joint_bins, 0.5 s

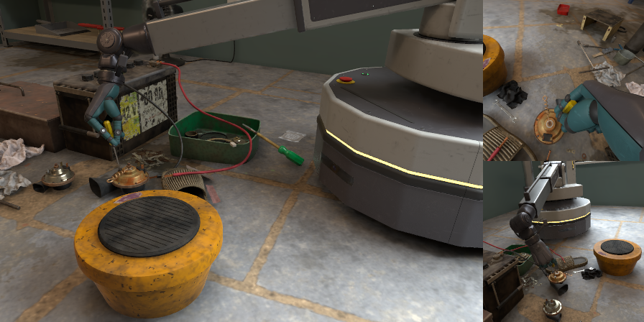R joints 26 77 314 29 -75 -31, 773 -229 131, -38 36 -85, 93 17 -34, 0, tips 20 50 120, 27 56 122, 4 30 111, -8 29 64, -17 31 57. Torso joints 16. Camera 793 685 517, -31 -84 -45, -94 34 3

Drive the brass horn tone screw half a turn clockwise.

129 128 129 130 128 135 0 128 128 128 128 128 128 128 128 128 128 128 128 128 128 128 128
